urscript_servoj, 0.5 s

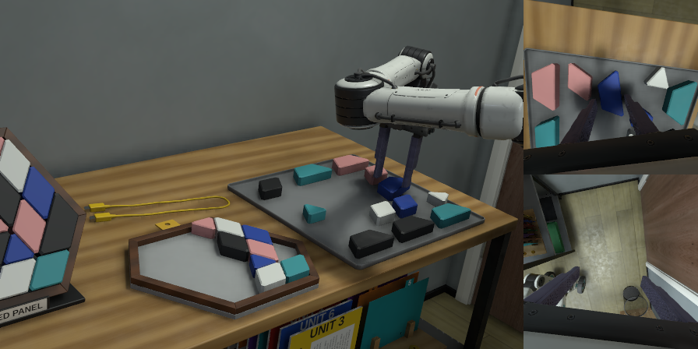R joints -40 125 36 75 118 -88 6, 483 -473 226, 0 0 -100, 0 -100 0, 128. L joints 75 36 -78 92 -102 94 -2, 494 176 46, 0 0 -100, -83 -56 0, 58. Torso joints 329. Base. Camera -821 1101 692, 83 -39 -39, -37 -92 11
servoj([-0.7007, 2.1810, 0.6274, 1.3057, 2.0528, -1.5365, 0.1108]) # right
rq_move(0) # right
servoj([1.3109, 0.6258, -1.3595, 1.6047, -1.7792, 1.6384, -0.0271]) # left
rq_move(140) # left
set_torso([0.329])
set_base([0.000, 0.000, 0.0000])

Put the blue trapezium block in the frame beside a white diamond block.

servoj([1.2896, 0.6248, -1.3708, 1.5977, -1.7974, 1.6138, -0.0314]) # left
set_base([0.000, 0.000, 0.0001])
